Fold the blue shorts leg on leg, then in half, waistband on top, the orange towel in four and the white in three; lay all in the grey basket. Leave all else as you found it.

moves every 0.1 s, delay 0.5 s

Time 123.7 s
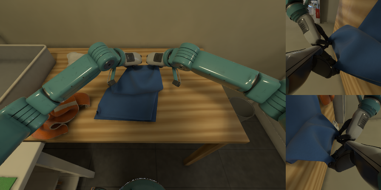C552 R515597373517573566405494532000t514537624i522551626m502549626e589564293 L485597373484573566405506471001t514467625i522451625m508451626e417578290 E500553

hold
hold
hold
L499500500500500500500
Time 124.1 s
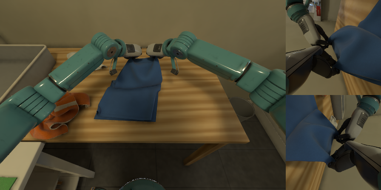C552 R515596385517574565406493532000t514537624i522551626m502549626e582560297 L485596385485574566405507471001t514467625i522451625m508451626e423572295 E500553

hold
hold
hold
hold
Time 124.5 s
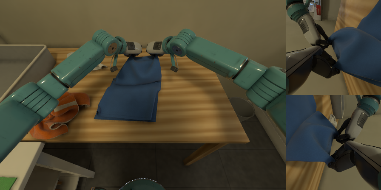C552 R515595387517574565406493532000t514537624i522551626m502549626e580560298 L486596387485574566405507471001t514467625i522451625m508451626e425571296 E500553

hold
R501503490e507500497 L499502491
R501506480 L499505481501500501500
R501509471501499499500 L499508472
